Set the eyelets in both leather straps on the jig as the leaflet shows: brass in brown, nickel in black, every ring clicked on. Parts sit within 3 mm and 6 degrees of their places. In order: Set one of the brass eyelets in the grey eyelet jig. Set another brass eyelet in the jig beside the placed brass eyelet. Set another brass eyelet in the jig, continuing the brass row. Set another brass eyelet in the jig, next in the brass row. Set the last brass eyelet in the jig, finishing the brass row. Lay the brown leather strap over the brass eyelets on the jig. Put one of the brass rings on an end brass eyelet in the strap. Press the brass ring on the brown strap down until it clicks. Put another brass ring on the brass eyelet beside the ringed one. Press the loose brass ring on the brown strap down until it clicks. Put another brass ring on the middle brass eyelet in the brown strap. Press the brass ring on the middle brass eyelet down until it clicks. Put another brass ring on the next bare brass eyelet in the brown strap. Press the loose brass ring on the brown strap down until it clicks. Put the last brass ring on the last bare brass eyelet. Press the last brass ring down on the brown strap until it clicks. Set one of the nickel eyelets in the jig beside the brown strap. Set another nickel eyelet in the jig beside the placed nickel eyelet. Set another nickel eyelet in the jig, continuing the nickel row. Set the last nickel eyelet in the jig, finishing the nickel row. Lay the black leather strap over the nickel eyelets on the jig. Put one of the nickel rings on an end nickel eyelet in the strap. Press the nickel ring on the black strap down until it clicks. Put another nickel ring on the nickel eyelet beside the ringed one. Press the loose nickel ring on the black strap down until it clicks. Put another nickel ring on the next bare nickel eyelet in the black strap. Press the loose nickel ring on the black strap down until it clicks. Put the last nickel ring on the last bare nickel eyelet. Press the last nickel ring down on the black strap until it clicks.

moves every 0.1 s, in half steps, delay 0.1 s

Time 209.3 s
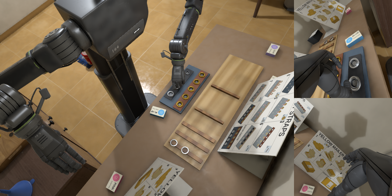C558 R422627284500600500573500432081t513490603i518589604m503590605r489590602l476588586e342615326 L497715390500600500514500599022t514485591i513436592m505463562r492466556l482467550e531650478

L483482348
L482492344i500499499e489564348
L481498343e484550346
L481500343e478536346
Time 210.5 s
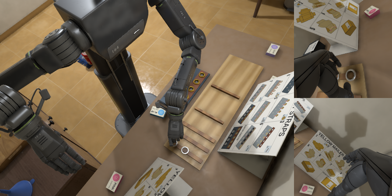C558 R422627284500600500573500432081t513490603i518589604m503590605r489590602l476588586e342615326 L488716321499600501515499599027t513488590i513433591m505464563r492466556l482467550e519666413

hold
L501508502
hold
hold
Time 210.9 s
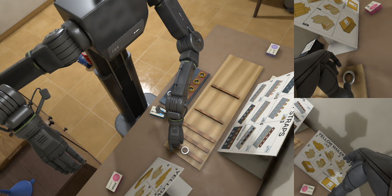C558 R422627284500600500573500432081t513490603i518589604m503590605r489590602l476588586e342615326 L488721318500600500514500599027t513488590i513433591m505464563r492466556l482467550e516667412

hold
L501516504
L501530504499500498500t500498500i500502500
L501536504t500496500i500505500
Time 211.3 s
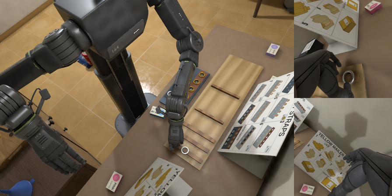C558 R422627284500600500573500432081t513490603i518589604m503590605r489590602l476588586e342615326 L488722318500600500514500599027t513488590i513433591m505464563r492466556l482467550e516667412

L501528502
L501518502t501497500i501505500
Lt501498500i501505500
Li501505500
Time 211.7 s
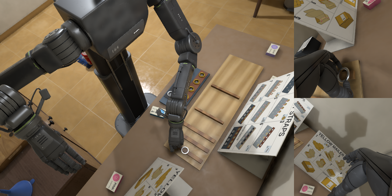C558 R422627284500600500573500432081t513490603i518589604m503590605r489590602l476588586e342615326 L489727318500600500514500599021t513484590i514438591m505464563r492466556l482467550e514668411

Lt500498500i500502500
Lt499500500m500500499
Lt500497499i500503499m500500497r500500498l500500498
Ll501500498
Lt501495499i501506499m500500497r500500497
Lt500495499m500500497l501500498
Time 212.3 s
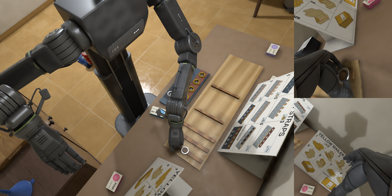C558 R422627284500600500573500432081t513490603i518589604m503590605r489590602l476588586e342615326 L489727318500600500514500599018t514483590i514441591m505463560r492466554l482467549e514668411

Lt500498499i501504499r500500498
L501492502t500497499i501505499m500500497r500500498l500500498
L501484502i501505498r500500498l500500498
L501468502t499498499
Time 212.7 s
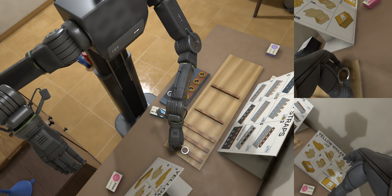C558 R422627284500600500573500432081t513490603i518589604m503590605r489590602l476588586e342615326 L489727318500600500514500599018t514483591i514441592m505463557r492467552l483467547e514668412

L500452506r500499499l500499499
L503436520i500504499
L506426538t500498499
L514434576
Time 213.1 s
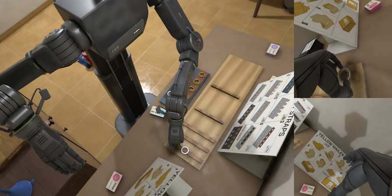C558 R422627284500600500573500432081t513490603i518589604m503590605r489590602l476588586e342615326 L489720319500600500514500599017t514483591i514441592m505463556r492466550l482466545e517667413

L520450610t500497499i501505498r499499499
L525472638t500496499i501506498m500499499l500499499e554496625
L526486653t500495498i501507497m500499498r500499498e550490637
L527496656t500494498l500499498e545480646
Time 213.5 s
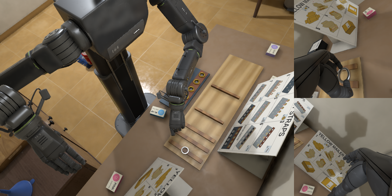C558 R422627284500600500573500432081t513490603i518589604m503590605r489590602l476588586e342615326 L492711334501600499514501599017t514483591i514441592m505463556r491465550l482466545e524667427

L526502659i501508497m500500498r500499498e535470649
L528504658e529458649
L526506659e523444650
L526506659e517428647
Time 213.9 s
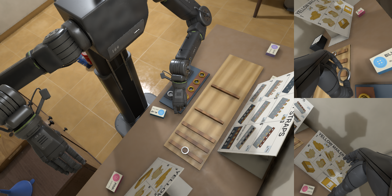C558 R422627284500600500573500432081t513490603i518589604m503590605r489590602l476588586e342615326 L497711359501600499514501599018t514483591i514441592m505463553r492464548l482465543e531663451

L526508659
L527510655
L527516650
L523524633
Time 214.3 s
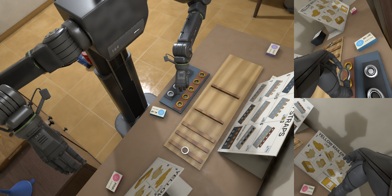C558 R422627284500600500573500432081t513490603i518589604m503590605r489590602l476588586e342614326 L501712381501600499514501599018t514483591i514441592m505463553r492464547l482465543e534650475

L518534611
L511542575t500495498i501507498
L506546545t500497499i501505499
L503534520t500498499i501504499m500500501r500500501l500501501
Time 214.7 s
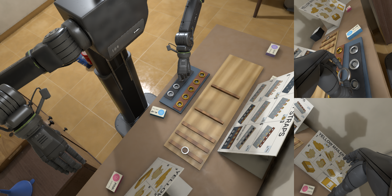C558 R422627284500600500573500432081t513490603i518589604m503590605r489590602l476588586e342614326 L505716402501600499514501599018t514483591i514441592m505463553r492464547l482465543e533638488

L501520508m500500502
L501506502500500500500r500501502l500501502
Lm500500502
hold
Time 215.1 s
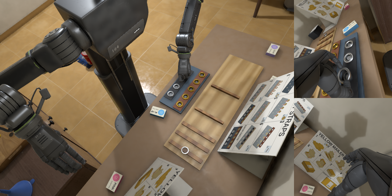C558 R422627284500600500573500432081t513490603i518589604m503590605r489590602l476588586e342614326 L506721406500600500514500599018t514483591i514441592m505463555r492464549l482466544e532638488

hold
L500508500
L501516497
L501520497
L499518498
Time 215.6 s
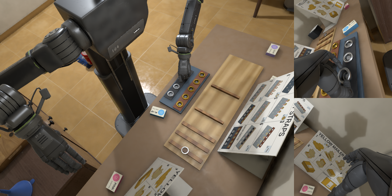C558 R422627284500600500573500432081t513490603i518589604m503590605r489590602l476588586e342614326 L506722406500600500514500599018t514483591i514441592m505463556r492465550l482466545e532639488

L500516500
L500512500i500503499
Lt500499500i500501500
Lt500501500i500499500
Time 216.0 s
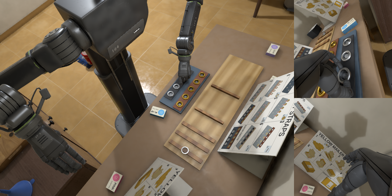C558 R422627284500600500573500432081t513490603i518589604m503590605r489590602l476588586e342614326 L506725405500600500514500599018t514483591i514441592m505463556r492465550l482466545e531641487

Lt500502500
Lt500503500i500498500
hold
hold
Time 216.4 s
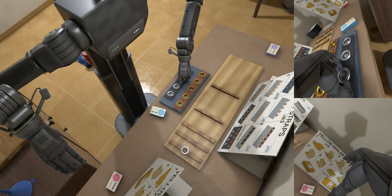C558 R422627284500600500573500432081t513490603i518589604m503590605r489590602l476588586e342614326 L506726405500600500514500599020t514484591i514440592m505463556r492465550l482466545e531641487

Lt500499500i500499500m500501503r500500502l500501502
Lm500500504r500500503l501501502
L499496503m500500505r500500503l501501503
L500492504t500499499m500500504r500500503l501501502
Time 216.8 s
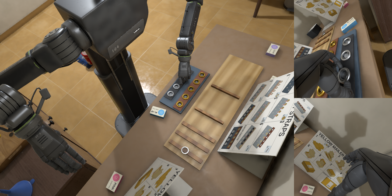C558 R422627284500600500573500432081t513490603i518589604m503590605r489590602l476588586e342614326 L506726405500600500514500599021t514485591i514438592m505463559r492465552l482467547e531641487

L500488504
L499488503l500500502
Li499500499r500500501
hold
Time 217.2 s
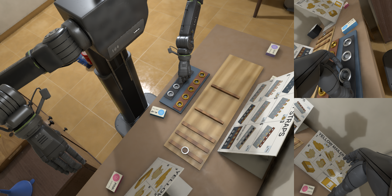C558 R422627284500600500573500432081t513490603i518589604m503590605r489590602l476588586e342614326 L506724406500600500514500599020t514484590i514438592m505463562r492465554l482468549e531640488

L501498502r500501501
Lt500497500i501503500r500501501
Lt500495500i501505500
hold
Li500505500
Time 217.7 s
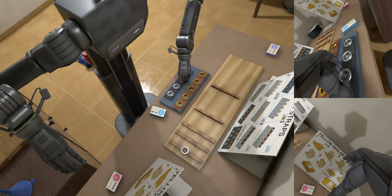C558 R422627284500600500573500432081t513490603i518589604m503590605r489590602l476588586e342614326 L506724406500600500514500599018t514483590i514439591m505463562r492466555l482467550e531640488

Lt500498500i500504500
Lt500498500
L498498501t500498500
Lt500498500i500500501
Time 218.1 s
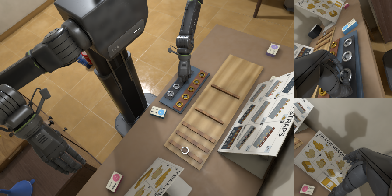C558 R422627284500600500573500432081t513490603i518589604m503590605r489590602l476588586e342614326 L506724406500600500514500599011t514478590i515445591m505463562r492466555l482467550e531640488

Lt500499499i500503499
Lt500499500i500501500
Li500502499
Lt501496499i501503499m500500499r500500499l500500499
Lt501499500i500499500m500500501r500500501l500500501
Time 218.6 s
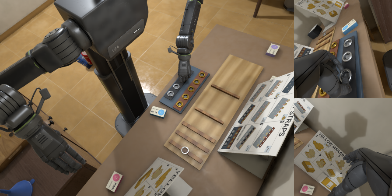C558 R422627284500600500573500432081t513490603i518589604m503590605r489590602l476588586e342614326 L506724406500600500514500599007t514476590i515447591m505463562r492466555l482467550e531640488

Lr500500501
Lt500501501m500500501r500500501l500500501
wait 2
L501506502
L501510502501500502500t500502500i500499500
L501512502
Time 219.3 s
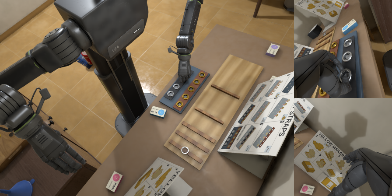C558 R422627284500600500573500432081t513490603i518589604m503590605r489590602l476588586e342614326 L506724406500600500514500599007t515475591i515446591m505464563r492466556l482467551e531640488

L500510500
L500510500
L501514502i499498501
L501516502i499498502
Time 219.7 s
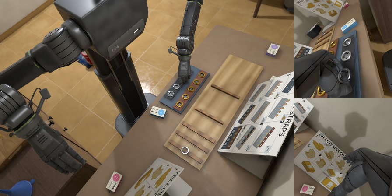C558 R422627284500600500573500432081t513490603i518589604m503590605r489590602l476588586e342614326 L506725406499600500514500599008t515476590i515446590m505464563r492466556l482467551e531641487

L501518502t500502501i499496502
L503520501t500503502
L503520501i499495503
L503522501t499503503
